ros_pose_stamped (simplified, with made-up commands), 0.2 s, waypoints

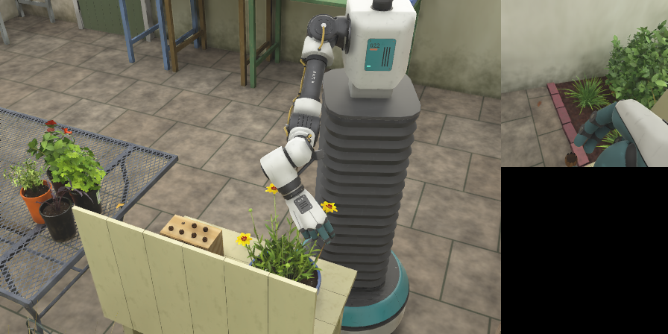R 619 -184 339, -17 36 -92, 90 43 0, 22, tips 15 28 124, 24 65 125, 6 66 125, -10 40 66, -21 39 60. Base. Camera 1596 -292 1269, -80 -7 -59, -7 100 -2
pose: {position: {x: 0.6190, y: -0.1844, z: 0.3387}, orientation: {x: -0.523, y: -0.828, z: -0.110, w: 0.170}}
gripper: {position: 0.0224}
thumb: {thumb_x: 0.0153, thumb_y: 0.0283, thumb_z: 0.1240}
index: {index_x: 0.0236, index_y: 0.0654, index_z: 0.1248}
middle: {middle_x: 0.0065, middle_y: 0.0659, middle_z: 0.1253}
ring: {ring_x: -0.0096, ring_y: 0.0403, ring_z: 0.0657}
little: {little_x: -0.0215, little_y: 0.0392, little_z: 0.0595}
base: {forward: 0.0000, left: 0.0000, turn_left: 0.000}

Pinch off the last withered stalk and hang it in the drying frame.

pose: {position: {x: 0.6158, y: -0.1781, z: 0.3236}, orientation: {x: -0.523, y: -0.828, z: -0.110, w: 0.170}}
gripper: {position: 0.0225}
thumb: {thumb_x: 0.0154, thumb_y: 0.0281, thumb_z: 0.1240}
index: {index_x: 0.0236, index_y: 0.0655, index_z: 0.1248}
middle: {middle_x: 0.0065, middle_y: 0.0659, middle_z: 0.1252}
ring: {ring_x: -0.0096, ring_y: 0.0404, ring_z: 0.0653}
little: {little_x: -0.0208, little_y: 0.0387, little_z: 0.0596}
base: {forward: 0.0001, left: -0.0001, turn_left: 0.000}
